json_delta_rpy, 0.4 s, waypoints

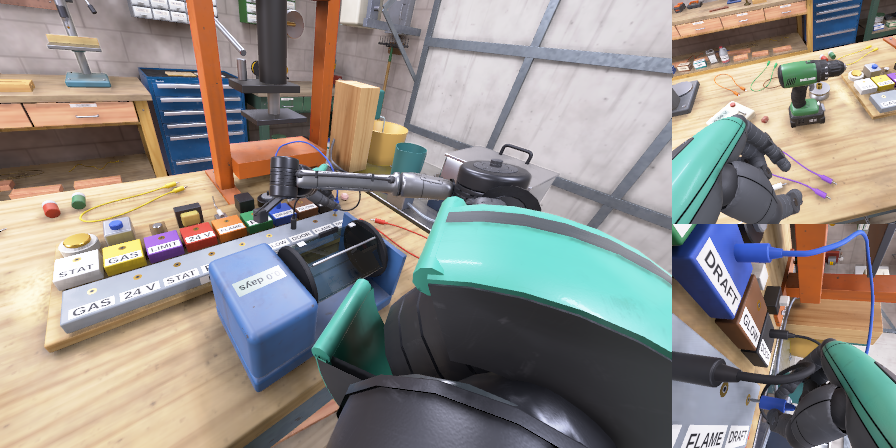R 340 -606 83, -51 -58 -63, 70 -71 8, 3, tips 16 33 124, 16 58 125, 7 44 66, -10 41 59, -21 40 53. L 422 297 282, -15 -45 -88, -95 30 1, 11, tips 15 -29 124, 15 -65 125, 6 -43 74, -10 -40 66, -22 -39 60. Base. Head -62 31. Camera 96 -79 416, 33 -75 -57, -88 -47 11

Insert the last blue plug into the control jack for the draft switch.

{"right": {"position": {"x": 0.2, "y": 0.0, "z": -4.8}, "grip": 0.00, "thumb": {"thumb_x": 0.3, "thumb_y": 4.2, "thumb_z": -1.1}, "index": {"index_x": 0.2, "index_y": -4.0, "index_z": -0.6}, "middle": {"middle_x": 0.0, "middle_y": 0.0, "middle_z": 0.1}, "ring": {"ring_x": -0.1, "ring_y": -0.1, "ring_z": 0.1}, "little": {"little_x": 0.3, "little_y": 0.0, "little_z": 0.0}}, "left": {"position": {"x": -0.1, "y": 0.0, "z": 0.2}, "thumb": {"thumb_x": 0.0, "thumb_y": 0.5, "thumb_z": 0.8}, "index": {"index_x": 0.0, "index_y": 0.6, "index_z": -0.5}, "middle": {"middle_x": -0.1, "middle_y": 0.0, "middle_z": 0.1}, "ring": {"ring_x": -0.8, "ring_y": -0.1, "ring_z": 0.1}, "little": {"little_x": 0.3, "little_y": -0.6, "little_z": 0.3}}, "base": {"forward": 0.0, "left": 0.1, "turn_left": 0.0}}
